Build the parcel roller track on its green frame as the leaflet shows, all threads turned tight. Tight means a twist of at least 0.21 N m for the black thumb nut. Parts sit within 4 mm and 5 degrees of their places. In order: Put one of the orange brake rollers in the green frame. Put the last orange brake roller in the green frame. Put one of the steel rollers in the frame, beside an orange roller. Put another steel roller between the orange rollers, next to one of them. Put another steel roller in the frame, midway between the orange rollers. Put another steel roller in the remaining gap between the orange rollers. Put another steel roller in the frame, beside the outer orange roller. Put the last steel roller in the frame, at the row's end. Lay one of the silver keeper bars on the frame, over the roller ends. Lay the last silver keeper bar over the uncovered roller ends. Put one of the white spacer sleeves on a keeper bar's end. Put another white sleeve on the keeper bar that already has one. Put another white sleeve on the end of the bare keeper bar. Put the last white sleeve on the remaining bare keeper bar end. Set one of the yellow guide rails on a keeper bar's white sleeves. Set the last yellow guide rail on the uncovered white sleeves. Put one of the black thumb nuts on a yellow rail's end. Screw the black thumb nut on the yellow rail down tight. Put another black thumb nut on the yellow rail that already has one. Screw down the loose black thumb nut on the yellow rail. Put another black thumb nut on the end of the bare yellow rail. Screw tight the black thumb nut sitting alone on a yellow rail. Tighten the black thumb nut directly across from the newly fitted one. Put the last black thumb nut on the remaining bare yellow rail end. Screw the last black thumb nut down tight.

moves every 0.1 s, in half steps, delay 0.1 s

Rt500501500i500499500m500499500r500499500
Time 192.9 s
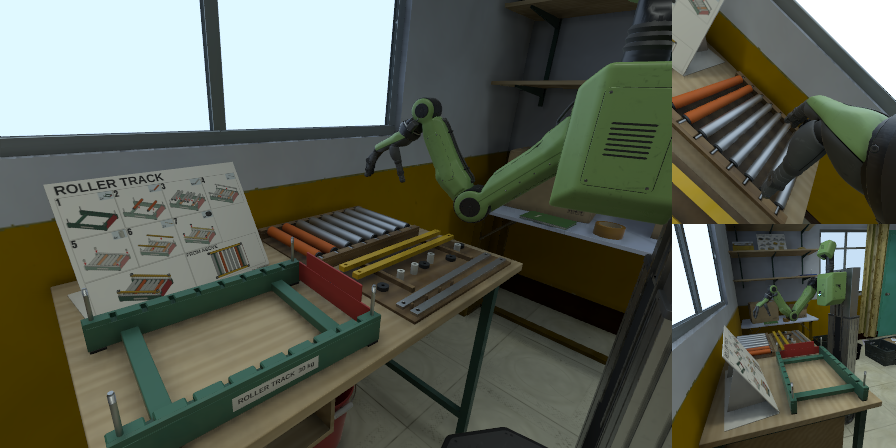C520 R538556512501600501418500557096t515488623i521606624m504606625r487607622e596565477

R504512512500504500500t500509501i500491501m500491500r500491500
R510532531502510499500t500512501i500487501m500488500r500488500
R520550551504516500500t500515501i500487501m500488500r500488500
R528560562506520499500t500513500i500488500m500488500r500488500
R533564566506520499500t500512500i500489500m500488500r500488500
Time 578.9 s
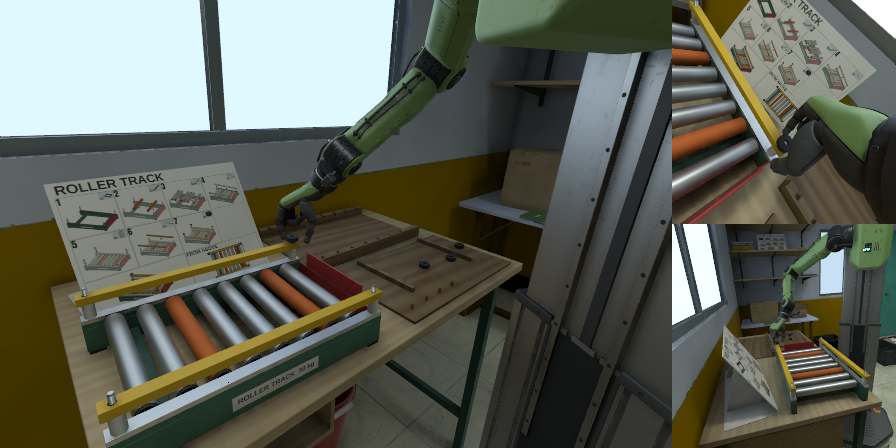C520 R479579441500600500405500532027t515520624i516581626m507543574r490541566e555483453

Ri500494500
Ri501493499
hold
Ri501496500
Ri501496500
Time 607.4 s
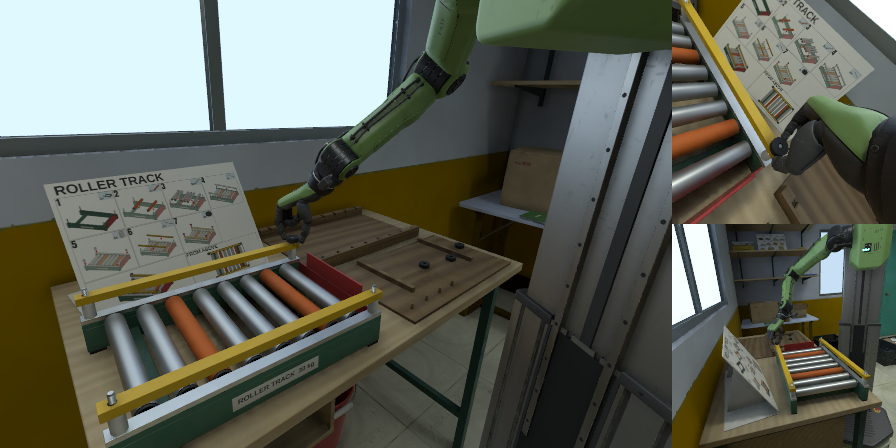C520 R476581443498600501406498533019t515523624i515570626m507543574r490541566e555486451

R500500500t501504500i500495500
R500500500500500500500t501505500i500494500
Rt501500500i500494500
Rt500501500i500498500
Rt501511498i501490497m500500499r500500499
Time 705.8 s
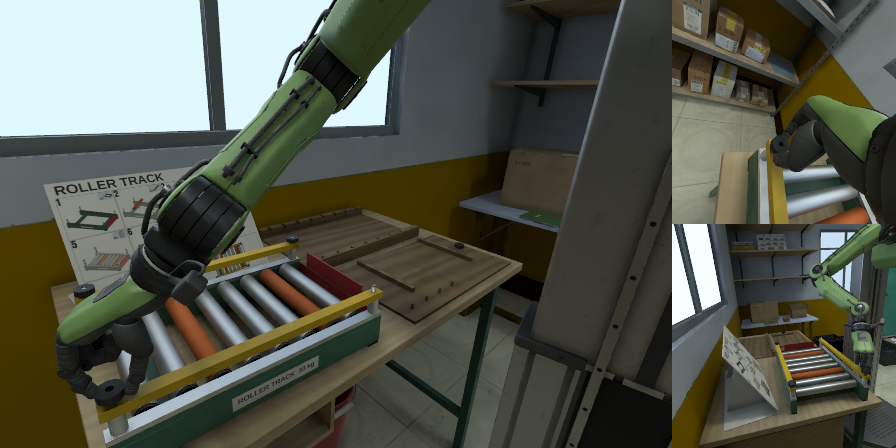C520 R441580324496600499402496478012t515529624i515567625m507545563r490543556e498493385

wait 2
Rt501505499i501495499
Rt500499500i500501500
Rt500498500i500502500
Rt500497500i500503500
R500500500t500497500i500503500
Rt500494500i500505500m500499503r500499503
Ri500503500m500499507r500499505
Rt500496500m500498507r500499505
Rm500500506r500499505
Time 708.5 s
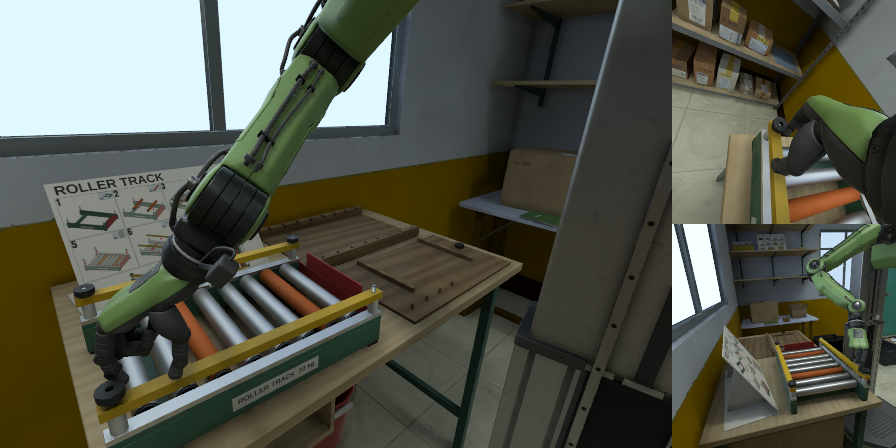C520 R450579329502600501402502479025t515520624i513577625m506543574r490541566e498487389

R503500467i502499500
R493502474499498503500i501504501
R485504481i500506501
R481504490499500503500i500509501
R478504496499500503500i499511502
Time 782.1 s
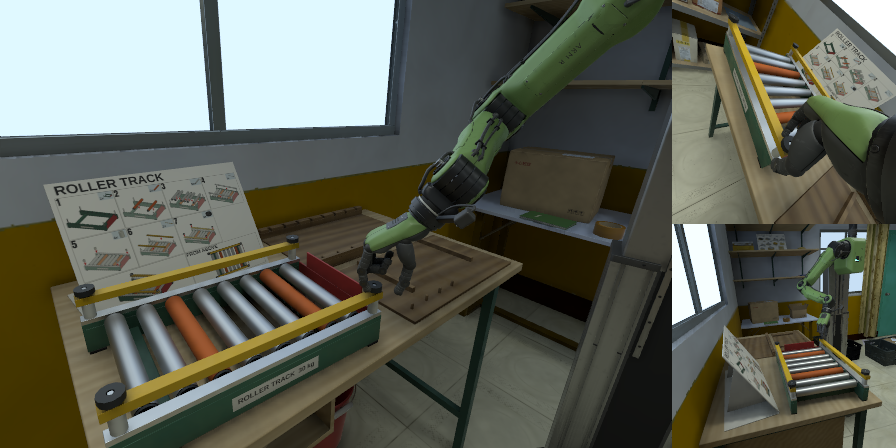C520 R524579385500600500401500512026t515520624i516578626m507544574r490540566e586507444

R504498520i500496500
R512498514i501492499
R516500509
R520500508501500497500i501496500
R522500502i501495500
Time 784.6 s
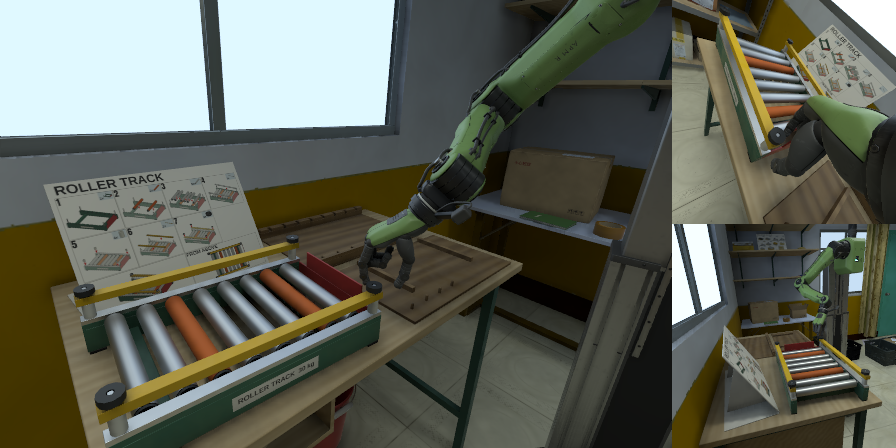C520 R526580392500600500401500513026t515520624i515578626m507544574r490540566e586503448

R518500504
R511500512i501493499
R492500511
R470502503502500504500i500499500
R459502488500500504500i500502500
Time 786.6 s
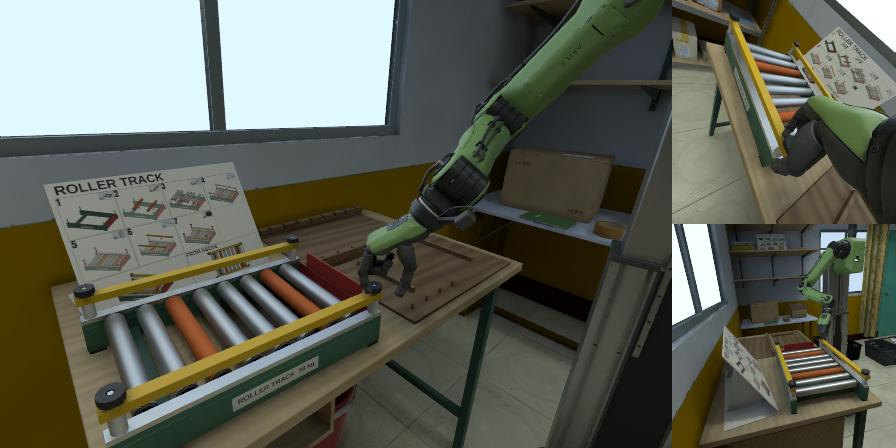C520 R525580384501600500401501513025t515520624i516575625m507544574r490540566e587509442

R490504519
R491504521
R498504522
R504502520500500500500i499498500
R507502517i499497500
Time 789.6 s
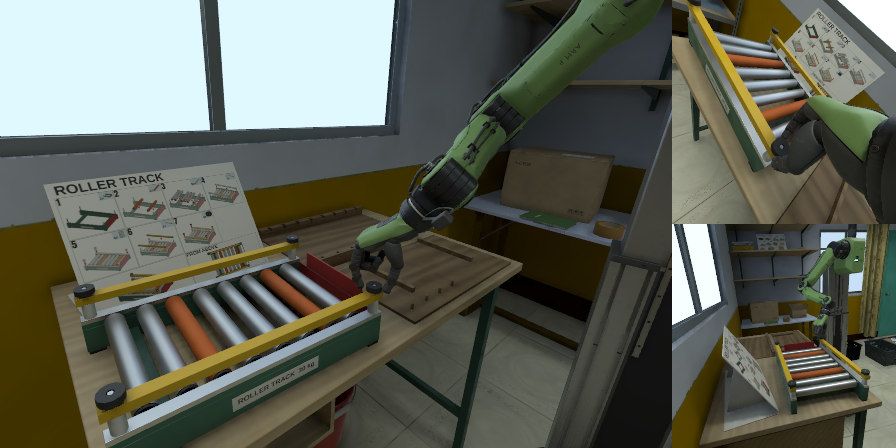C520 R521581389500600500405500530020t515523625i515572625m507544575r490541566e585509441

Rt500507500i500489500
Rt500502499i500492500
Rt501510497i501495498m500500499r500500499
Rt502524492i503483493m500500497r500500497
Rt504536486i505472487
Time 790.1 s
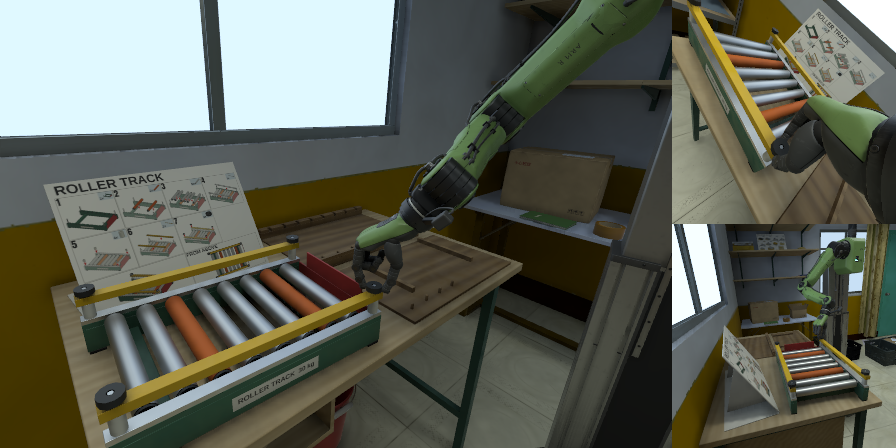C520 R521581389500600500405500530015t515525624i515565626m507544574r490541566e585509441

R500498500500502500500t504536485i505471486m500500497r500500497
R499496498500512500500t505536485i505470486m500500497r500500497
R495498496499524498500m500500497r500500497
R495498496499532498500m500500497r500500497
R498496496499536498500t508536485m500500497r500501497
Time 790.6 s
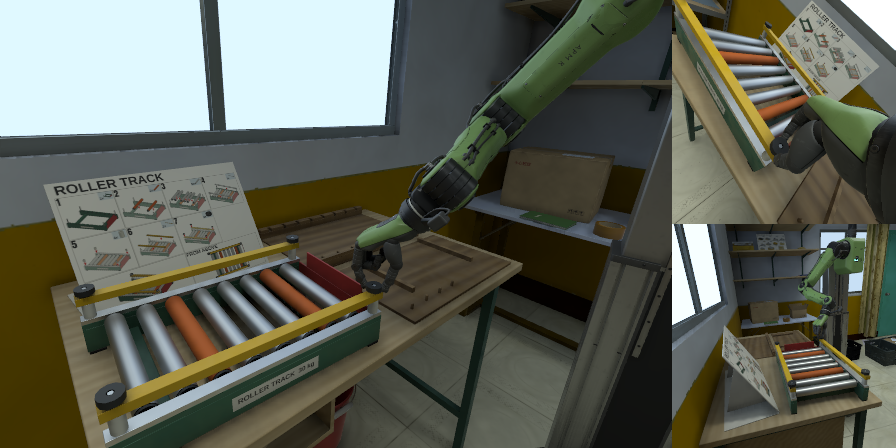C520 R521581389501600500408501538011t512527624i516563624m507544569r490541561e585510439

R497496499499538498500
R497498499499538498500t511536485m500500497r500501498
R497498499500538500500
R499496498500538500500t514536484i505473487m500500497r500501498
R498496496500538500500
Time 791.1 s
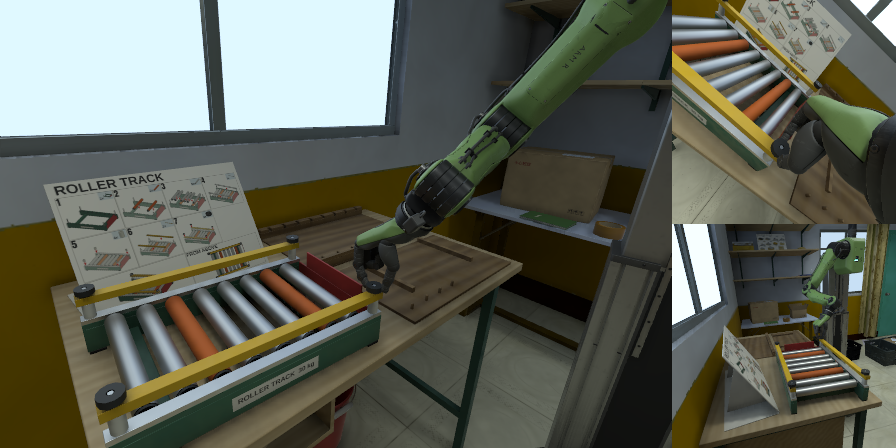C520 R521581389502600499426502567010t508528623i516562624m507544565r490542557e584515430

R496496497501540502500t516536485i505473488m500501498
R496496497501540502500
R496496497501538502500
R496498497503538501500t518537484i505474488
R496498497504538503500
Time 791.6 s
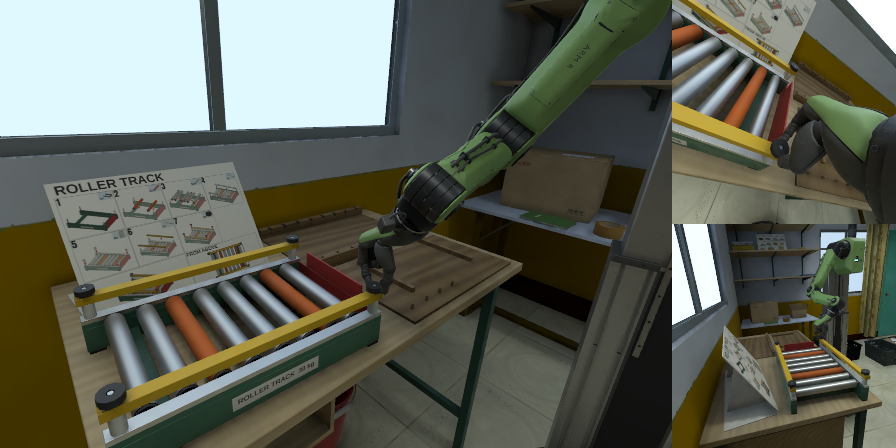C520 R521581389501600499453501588011t507528623i516562624m507545562r490543556e582518422

R495496496504534503500
R494496497504528503500t521537484
R494498497503518501500
Rt523537483
hold
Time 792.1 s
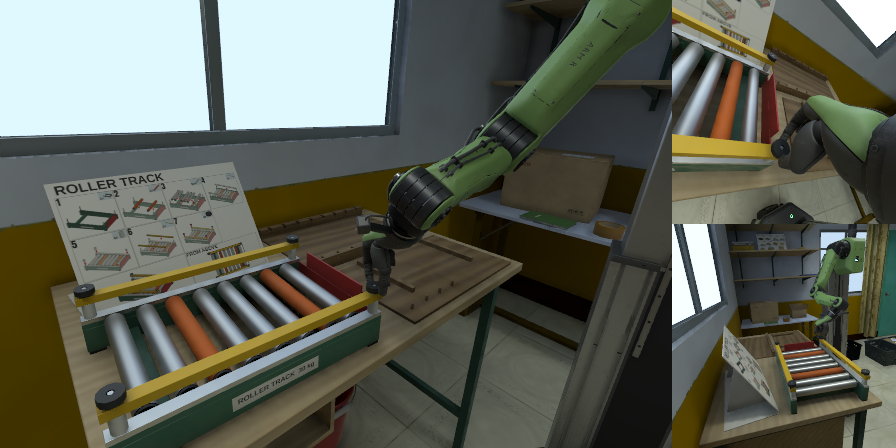C520 R521581389500600502476498597011t507528623i517562624m507545562r490543556e579519414

hold
R500500500500500500500
hold
R498500501t520538483
hold
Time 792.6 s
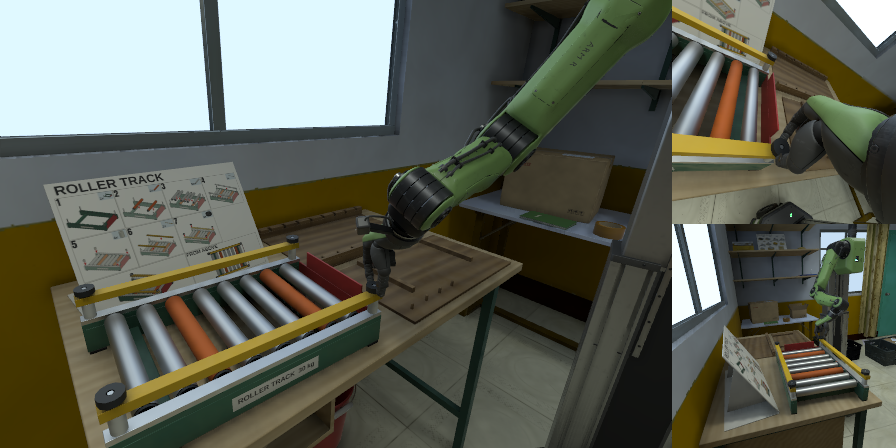C520 R521581389500600502476498597011t510528624i517563624m507545562r490543556e579519414

R500500500500500500500
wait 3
Rt511527490i502480493
Rt503508498i500494498
Rt500499500i500501500
Rt501498500i501502500
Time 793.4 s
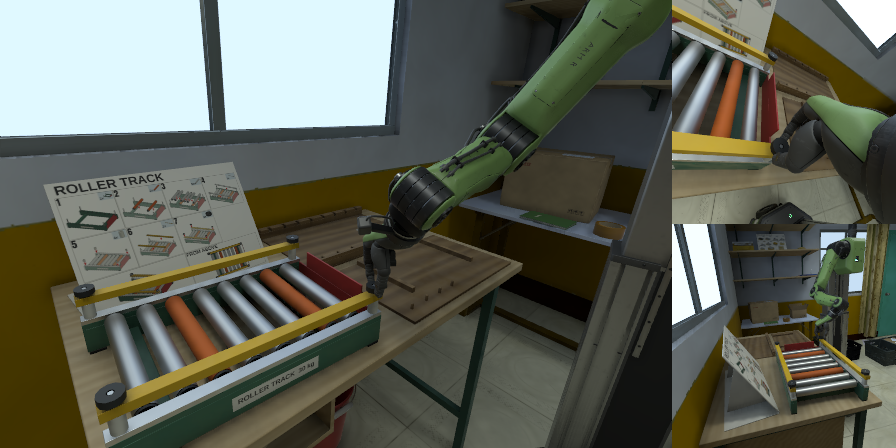C520 R521581389500600502475499597013t515527624i516564625m507545562r490543556e579519415

Rt502497500i501503500
Rt501497500i500504500
Rt501498500i500502500
Rt500497500i499499500m500499502r500499502
Rt500499500i499500501m500499506r500499505
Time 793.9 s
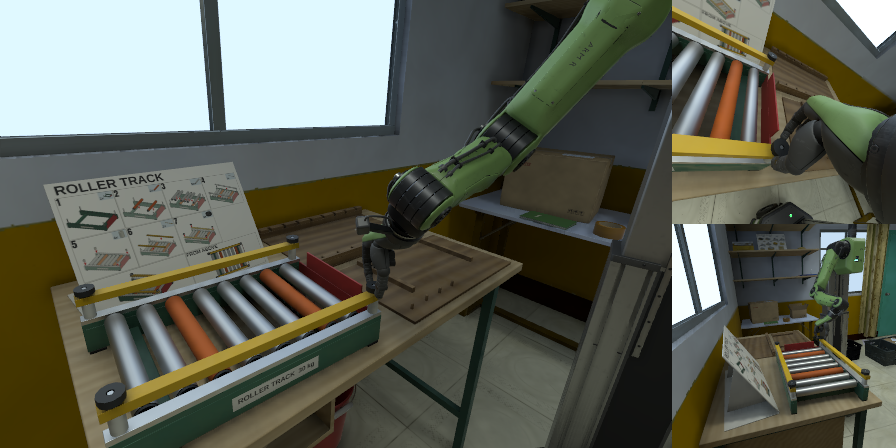C520 R521581389500600502476498597020t515522624i517568625m507545562r490543556e579519414

Ri499502501m499500507r500498506
Rt500501500m499500506r500499506
Rm500500506r500499505
Rt500501500i500501500m500499504
Rm500500502r500500502
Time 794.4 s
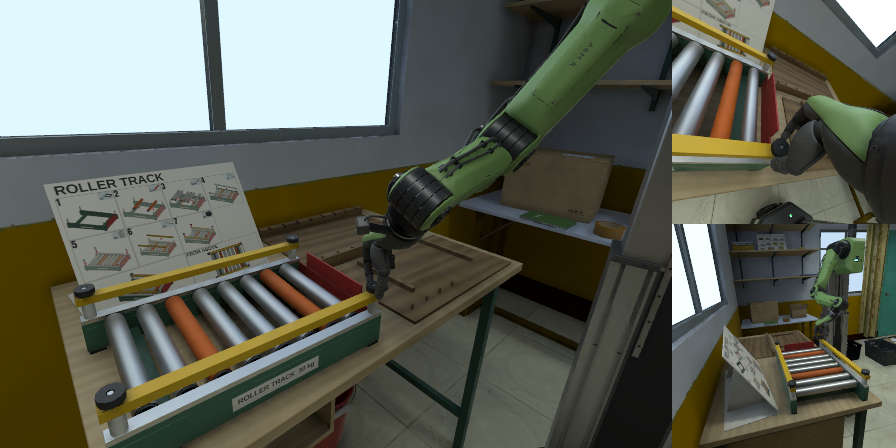C520 R521581389500600502476498597020t515522624i516570626m506544571r490540564e579519414

R502498499498494501500m500500501
R503498501496484502500i499500500m500500501
R501498502496472500500
R500498500496466497500
R500498500496464497500
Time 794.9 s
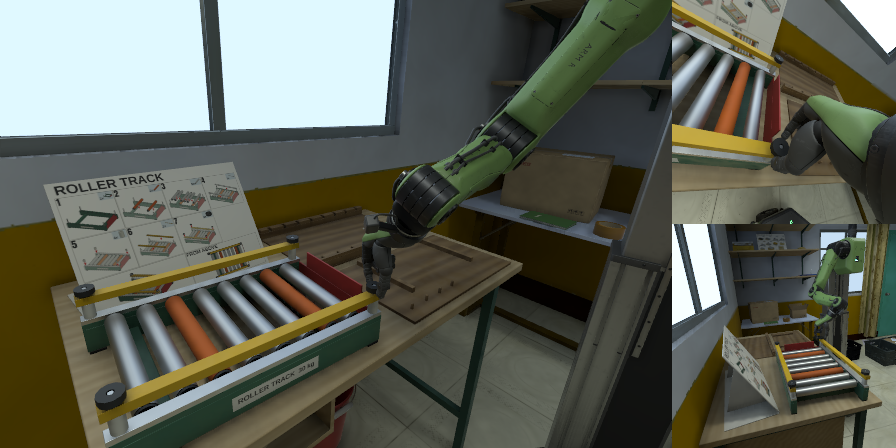C520 R521581389500600500465500594020t515522624i515571626m506543574r490540566e581518418

R500500500497464499500
R500500500497464499500
R500500500499464498500
R500500500500464500500
R499500498498464501500
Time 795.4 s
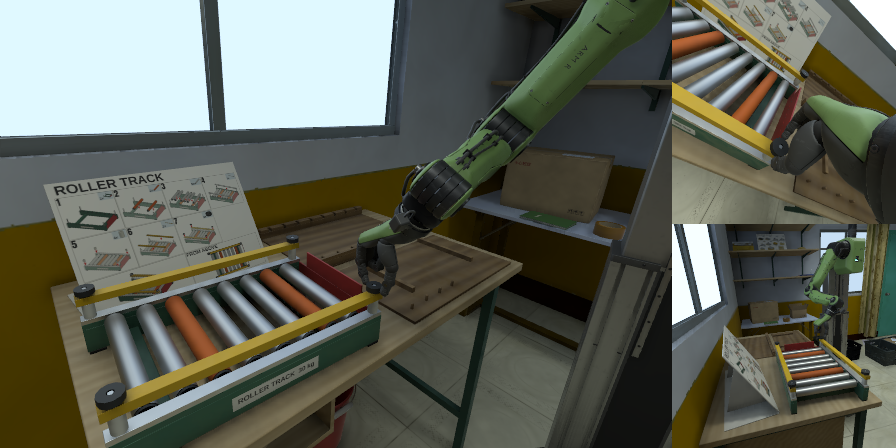C520 R521580389502600499435502576020t515522624i515571626m506543574r490540566e583516427

R499500498500464500500
R502502499500464500500
R502502499501468502500
R499500498501476502500
R499500498500486500500
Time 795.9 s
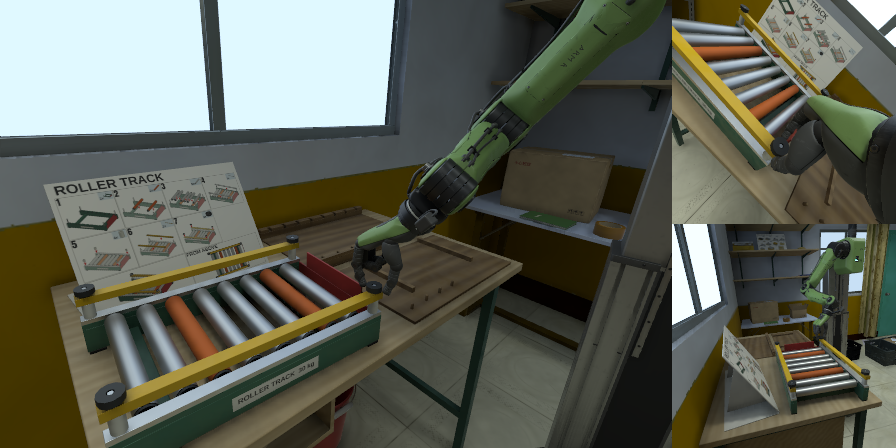C520 R521581389502600499414502551020t515522624i515571626m506543574r490540566e585513435

hold
hold
Rt499505500i500494500
Rt499511500
Rt500510500i500494500
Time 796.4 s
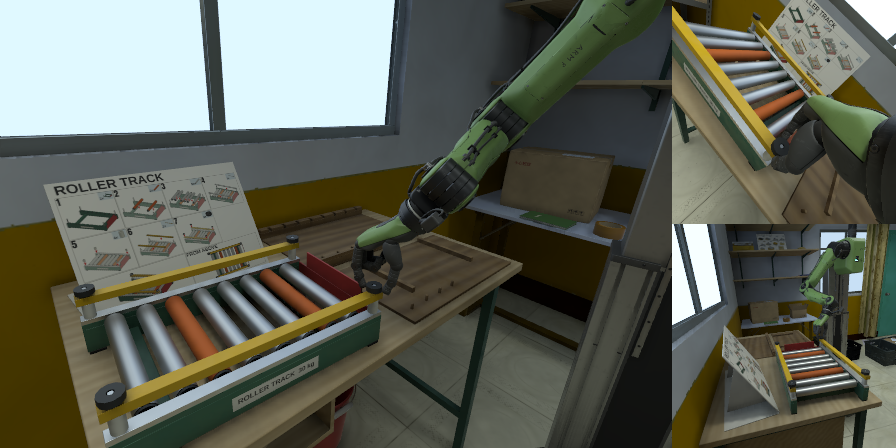C520 R521581389501600500411501545016t515525624i515568626m506543574r490540566e585512436

Rt501500500i500497500
Rt502513496i503483495m500500499r500500499
Rt503526490i505471488m500500497r500500497
R500500500500504500500t504534485i507465483
R502498499498514501500t504535485m500500497r500500497
R501498497500524500500t504536484i506466483m500500497r500500497
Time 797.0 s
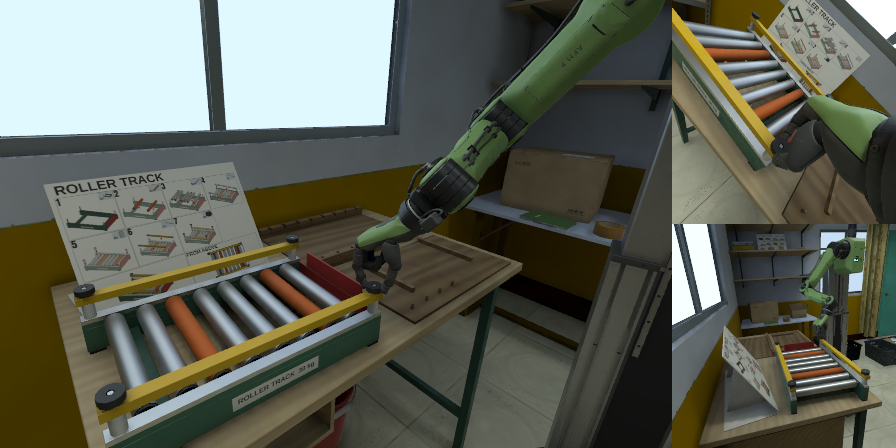C520 R521581389502600500412502547011t515528624i516564625m506543571r490540563e585512436

R500498500499530498500m500500497
R500498500499534498500i507466484m500500497r500500497
R500498500500534500500t509534485m500500497
R503498501500536500500t511533486i506468485m500500497r500501497
R503498501500536500500t512532487i505470486m500500497
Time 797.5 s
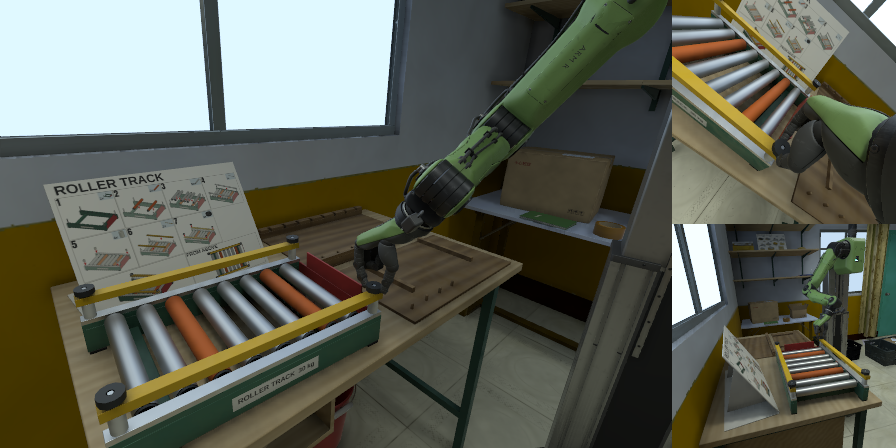C520 R520581389502600498427503569010t509528624i516564625m507544567r490540559e584515430

R502498499502536499500t514532488i505471487r500501498
R502498499503536501500t515531488m500501498r500501499
R503498501503536501500t517532487
R504498500503536501500t519532487m500501499r500501499
R497498495502534504500t517531488i505474489
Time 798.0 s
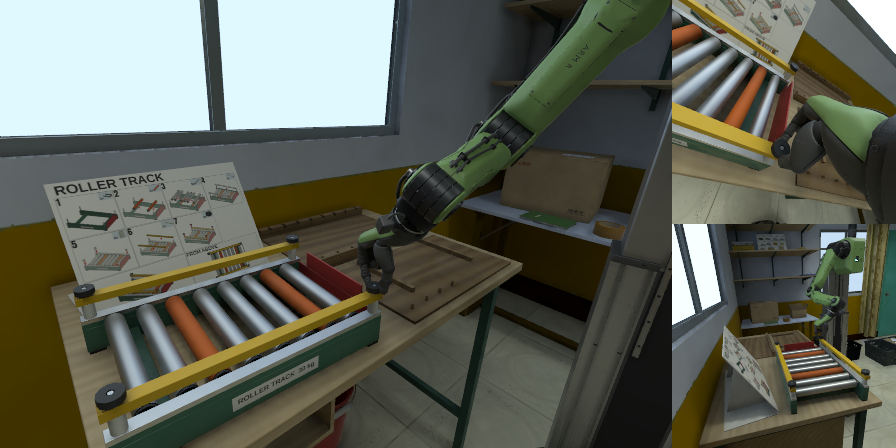C520 R521581389501600499454501589010t507529623i515562625m507544563r490542556e582518421

R493498495504534503500
R492498493505534502500t517530488i505476490
R492498493505530502500
R493498495504524503500t520529489i504477491
R493498495501514502500t522528489i504478491
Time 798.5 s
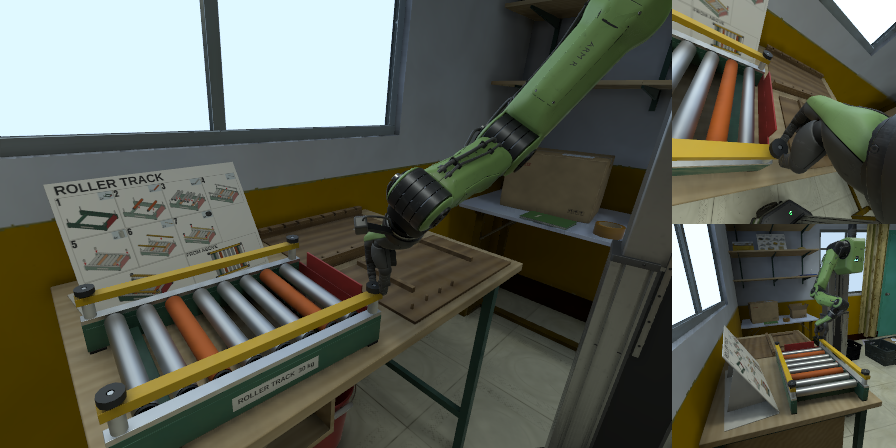C520 R522581390500600503482497598008t506530623i515561624m507545563r490543556e579519413

hold
Rt520526490i504480492
Rt518524490i503481492
R494504501500500500500
Rt507522492i504479491
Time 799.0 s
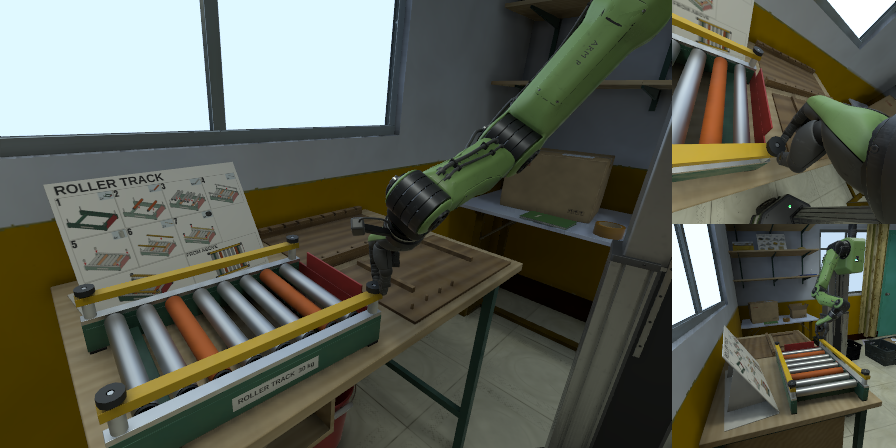C520 R523581390501600505488496599006t510532623i516560624m507545563r490543556e578519411

R490502498
hold
Rt506522492i503479491
Rt505519494i502481493
Rt503508498i501492497
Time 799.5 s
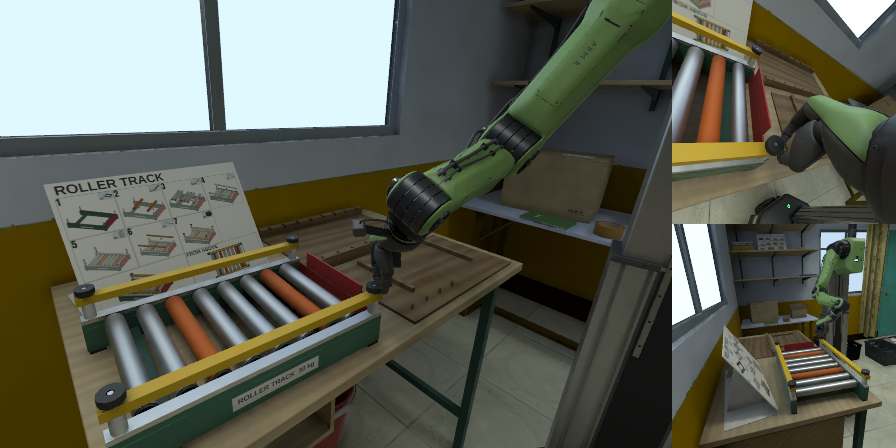C520 R524581390501600505489495599002t510535622i517558624m507545563r490543556e579519411

Rt501499500i501501500
Rt501498500i501502500
Rt502497500i501503500
Rt502496500i501503500
Rt505492501i500507500m500499504r500499503
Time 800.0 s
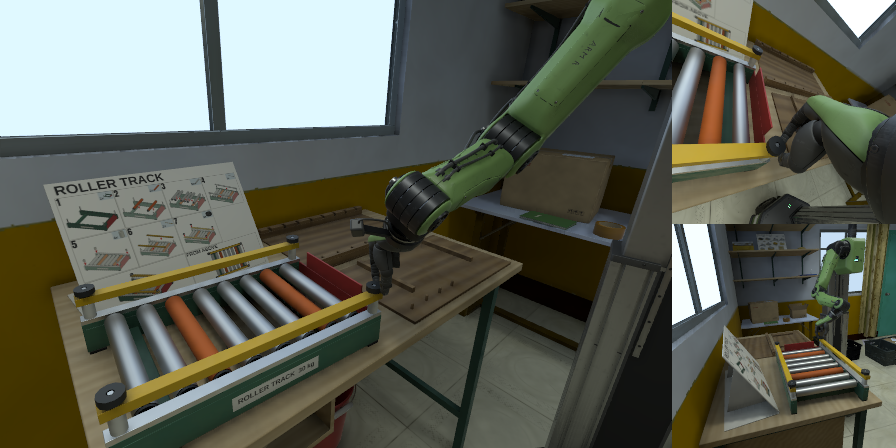C520 R523581390501600505489495599006t508532622i517561624m507545563r490543556e579519411

Rt507491502i499509501m500498507r500499505
Rt508492502i498507501m500498507r500499506
Rt506495502i498503501m500500506r500499506
Rt501500500i499500500m500501504r500499505
Rt499502500m500501503
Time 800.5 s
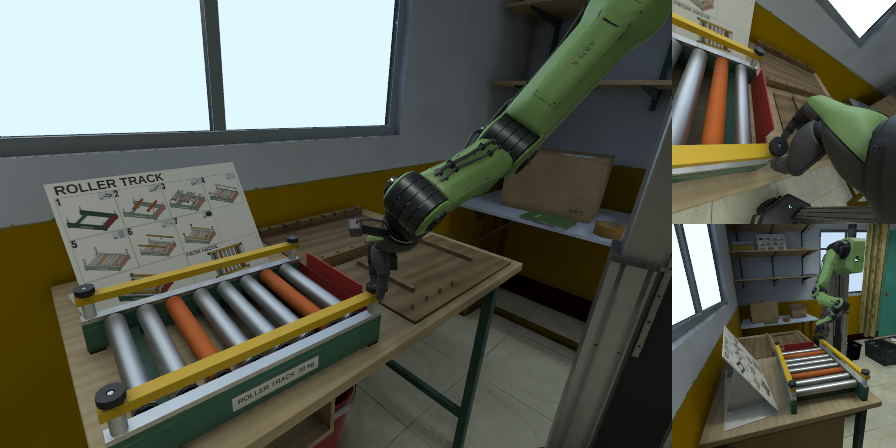C520 R522581389501600504488496599022t516520624i515571625m507543571r490541562e578519411

hold
hold
R496496497496492502500r500500501
R494494497495482503500
R495496498496474500500
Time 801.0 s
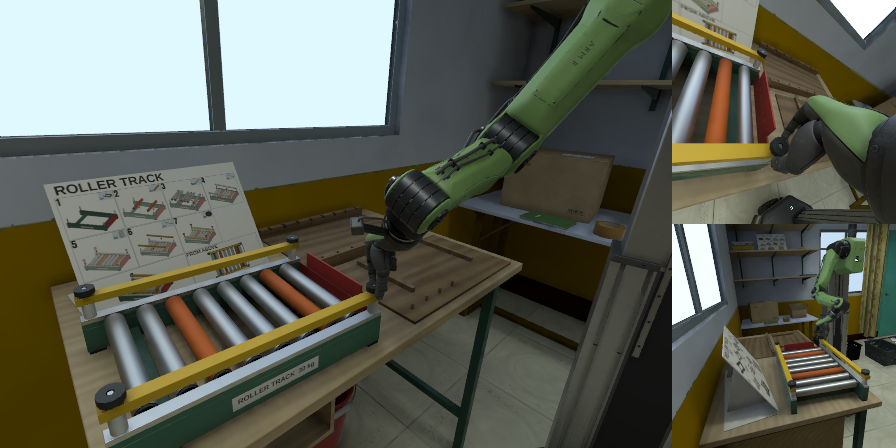C520 R522581389499600503484497599020t515522624i515571625m507543574r490541566e579519412

R497498499495468498500
R500500500495466498500
R500500500497466499500
R500500500497466499500
R500500500497466499500
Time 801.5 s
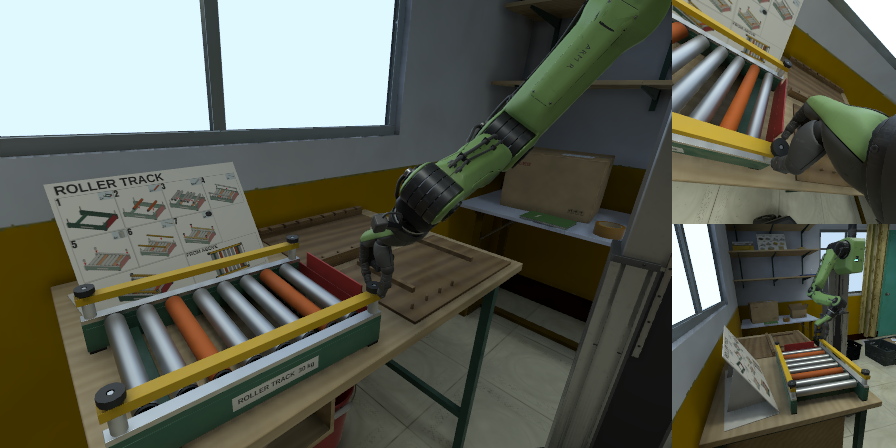C520 R521580389501600499455501589020t515522625i515571625m507544574r490541566e581518420

R500502500499466498500
R500500500499466498500
R499500498498466501500
R499500498498466501500
R500500500500466500500
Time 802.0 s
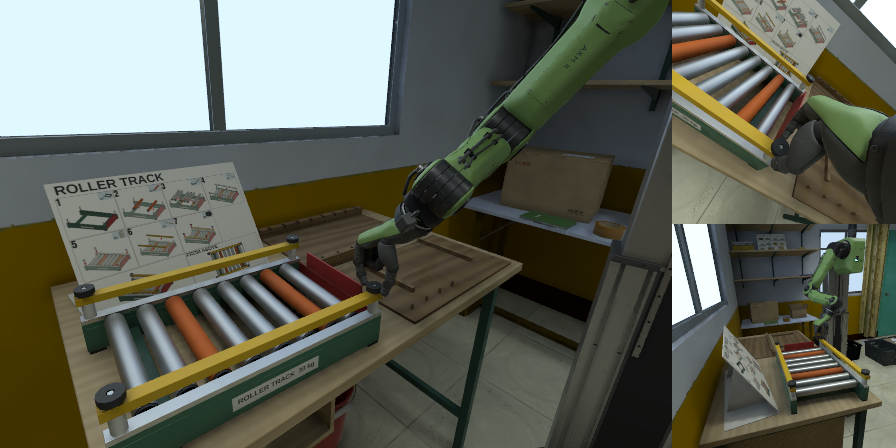C520 R521581389502600498429503570020t515522625i515571625m507544574r490541566e583516428

R502500499500468500500
R501500497500472500500
R500500500501476502500
R500500500500486500500
hold
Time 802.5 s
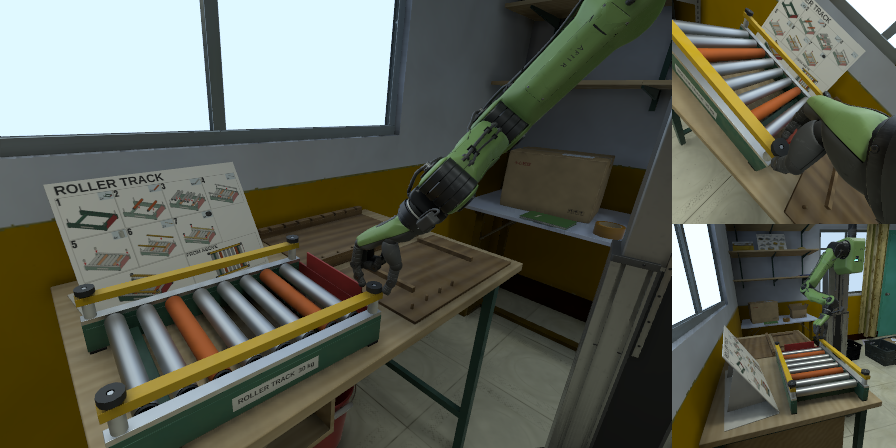C520 R521580389501600499413502549020t515522625i515571625m507544574r490541566e585513435

hold
Rt500504500i500496500
Rt499509500i500492500
Rt500510498i501491498r500500499
Rt502521494i503481494m500500497r500500497
Rt503532487i505470487
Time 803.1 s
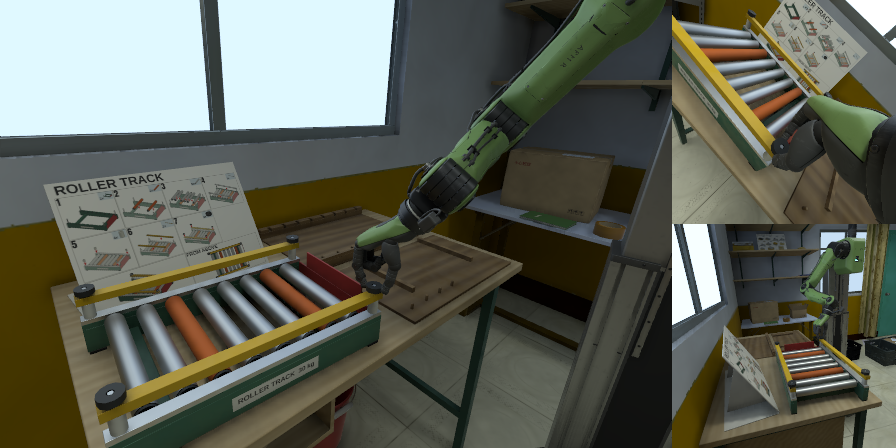C520 R521581389502600499413502549013t515527625i515566625m507544574r490541566e585512435

Rt504534485i506468485m500500497r500500497
R499498498500502500500t504535485i505467485m500500497r500500497
R499500498500512500500m500500497r500500497
R499500498499522498500i506468485m500500497r500500497
R499500498499530498500m500500497r500500497
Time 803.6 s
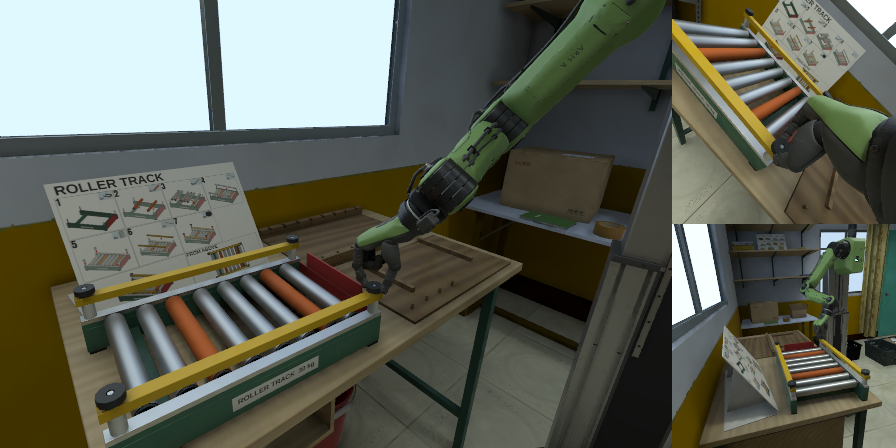C520 R521581389502600499415502552011t514528624i515564625m507544569r490541561e585513434

R499498498500534500500
R500498500500536500500t509535485m500500497r500501498
R500500500500536500500
R500498500500534500500t513535484m500501498r500501498
R500498500501534502500
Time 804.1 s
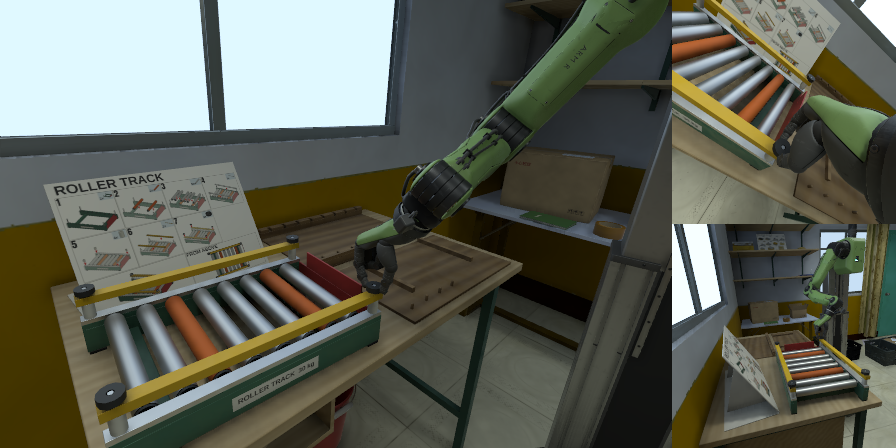C520 R520581388502600498434503575010t508529624i517564625m507544564r490542557e583516427

R500498500503536501500t516535484r499501499
R500498500503536501500t518536485i504470486
R502498499503536501500t521536484r500501500
R502498499504536500500
R502498499504536500500t524536484i503472487
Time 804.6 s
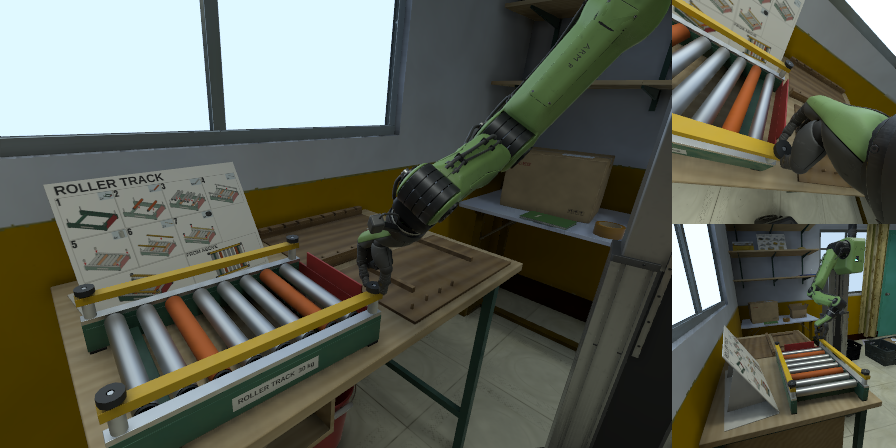C520 R520581389500600499461501592010t503529623i518562624m507545563r489543556e580518419

R502498499505536502500
R502498499505532502500t526535484i503473487
R502498499505526502500
R502498499503518501500t527536484i503471487
Ri504473488
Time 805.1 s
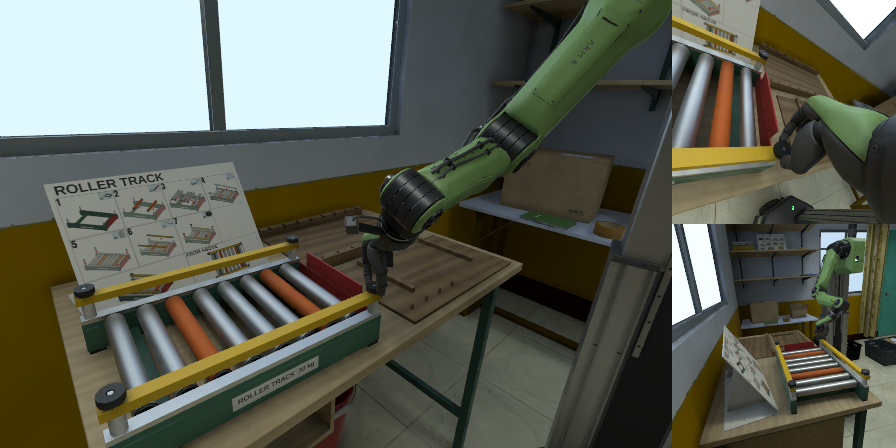C520 R521581389500600504488496599010t504529623i516562624m507545563r490543556e577519410

Rt522535484i505474489
hold
R496504500500500500500
hold
Rt520534485i505475489
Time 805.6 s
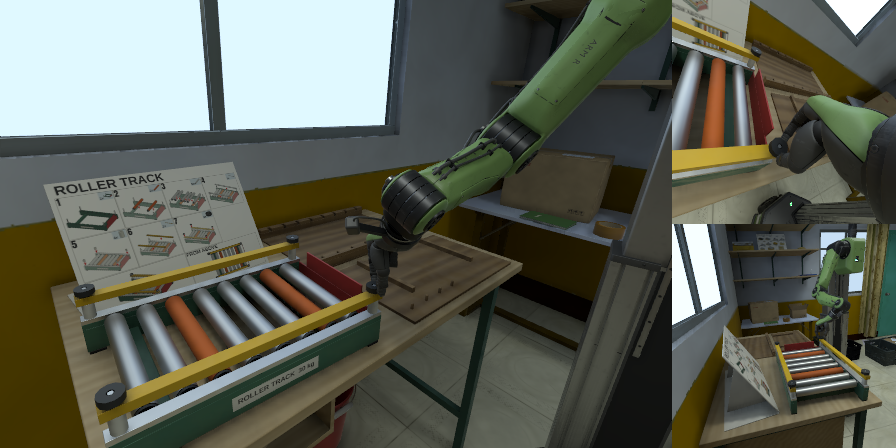C520 R522581389500600505491495600009t510530623i515562624m507545563r490543556e578519410

hold
R497502499500500500500
hold
Rt505531487i506473487
hold
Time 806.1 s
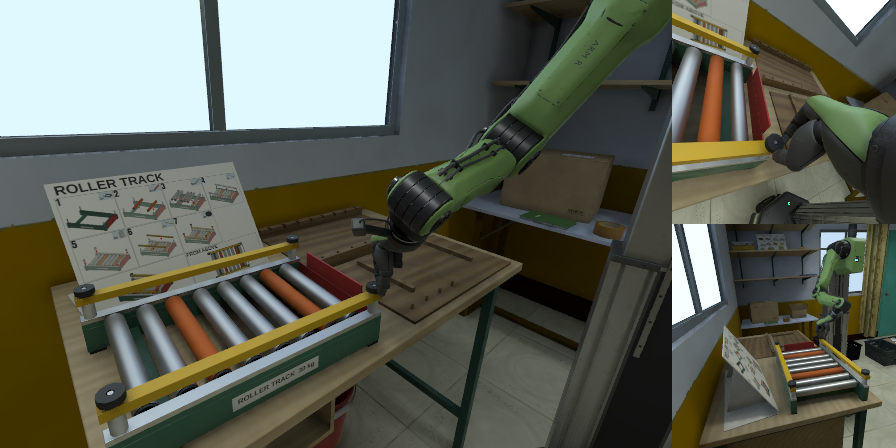C520 R524581389501600505491495599005t518532623i516560624m507545563r490543556e579520410

hold
Rt507529488i505473488
hold
hold
Rt507522491i504480491
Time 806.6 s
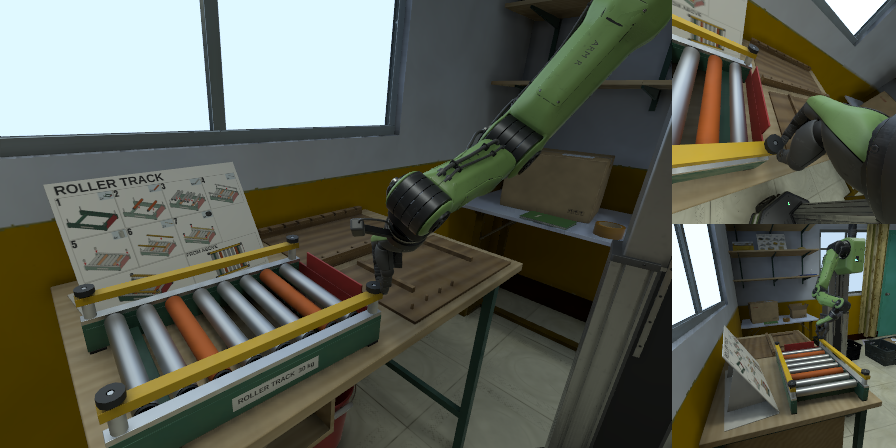C520 R524581389501600505492495600001t512536623i516558624m507545563r490543556e578520410

Rt502507498i501493498
Rt500499500i500501500
Rt501498500i500502500
Rt501498499i500502499
Rt502497499i500503499
Rt505491501i500509501m500500502r500498504
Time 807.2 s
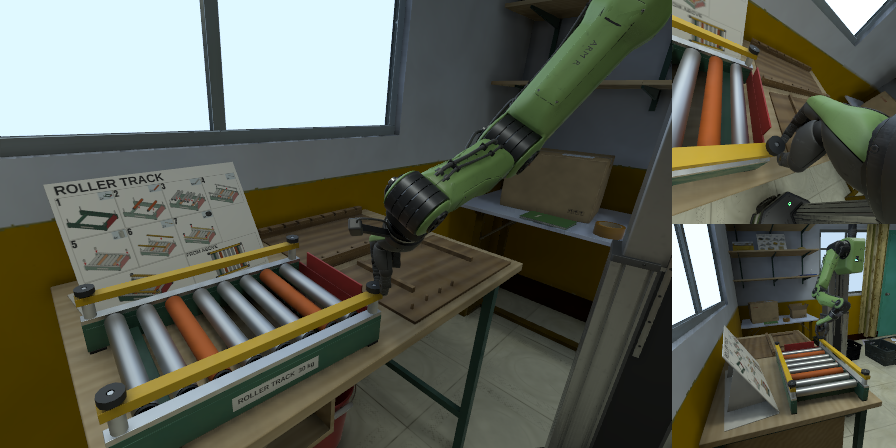C520 R523581389501600505492495600007t509531623i515562624m507545563r490543556e578519410

Rt506491502i500510501m500499507r500499505
Rt507492502m499499509r500499505
Ri499501500m499499507r500499505
Rt501500500i500498500m500500504r500499505
Rt499502500m500500502
